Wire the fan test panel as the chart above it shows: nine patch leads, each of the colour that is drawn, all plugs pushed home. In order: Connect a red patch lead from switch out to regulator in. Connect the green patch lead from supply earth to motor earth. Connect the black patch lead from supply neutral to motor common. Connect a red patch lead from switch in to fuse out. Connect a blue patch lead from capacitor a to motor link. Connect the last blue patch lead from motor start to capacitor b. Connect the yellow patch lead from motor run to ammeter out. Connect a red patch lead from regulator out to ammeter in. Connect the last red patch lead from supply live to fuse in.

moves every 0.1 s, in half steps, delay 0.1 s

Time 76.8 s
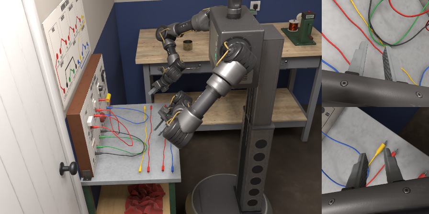C533 R473754679438572530560521577027e497681728 L480757582437576482444472578027e506706516

R564538511514522491500e537568488 L529520389482474491500
R554546508512522491500e543570486 L529526391482474491500
R546554506512520491500 L529536395480474491500
R532556503510518492500 L526548409478476491500
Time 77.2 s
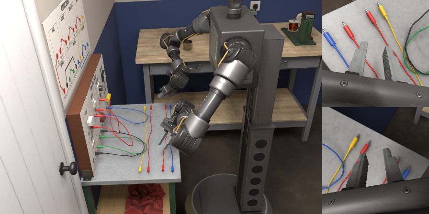C533 R486762681449572547573508568027e504694725 L486761559447576462430485569027e514706503

R520550503508514494500 L521552429480480491500e524514493
R508538502504510496500 L512548461484486495500
R502526502502506498500 L505536484488492497500
hold
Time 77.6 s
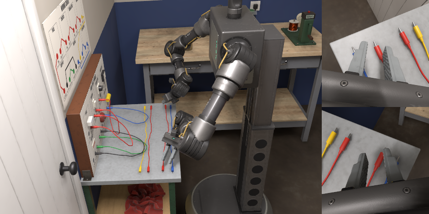C533 R491772682458571556580501560027e509703720 L490771543458572445420498560027e519708501

L500502500
R502500498
hold
R500500500 L500500500 B497500499
